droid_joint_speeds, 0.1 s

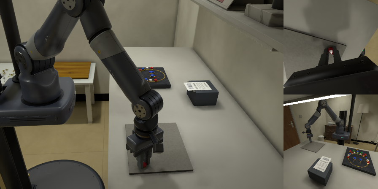R joints 42 54 80 0 47 16, 435 -332 845, 0 0 -100, -85 -53 0, 17. Torso joints 526. Base. Camera 335 -870 1428, 13 85 -51, 99 -12 4

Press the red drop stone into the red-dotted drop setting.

[0.00, 0.00, 0.00, 0.00, 0.00, 0.00, 1.00, 0.000, 0.000, 0.000, 0.00]
